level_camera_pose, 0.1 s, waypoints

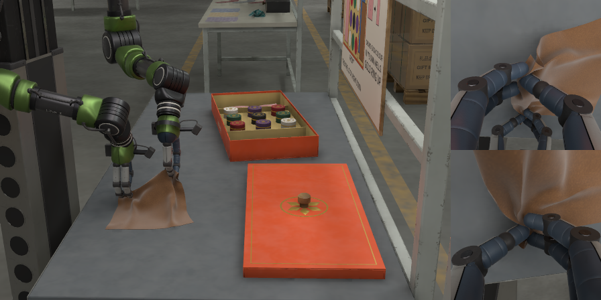R -274 651 1480, 0 100 -5, -9 -5 -99, 0, tips 0 -5 142, 12 6 144, -12 7 144. L -152 590 1474, 1 100 1, -9 1 -100, 0, tips 0 2 144, 12 -6 147, -12 -12 143. Base. Camera 1480, -1 34 94, 100 2 0
R431663620500600495491495401000t500500500i500500500m500500500 L462647619501600501491501400000t500500500i500500500m500500500 B500500500

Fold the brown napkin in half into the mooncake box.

R431660620500600494491494401000t500515491i500488494m500489495 Lt500478486i500522488m500508496 B500499500
